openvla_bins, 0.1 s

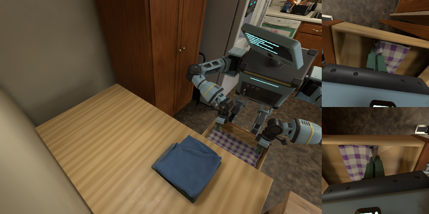R 399 154 1123, -6 81 58, 49 -48 72, 3. L 600 273 990, -10 80 59, -65 40 -64, 3. Base. Camera 1644, -2 -72 -69

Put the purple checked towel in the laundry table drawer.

129 129 132 128 128 128 8 130 129 132 127 127 129 9 128 128 128
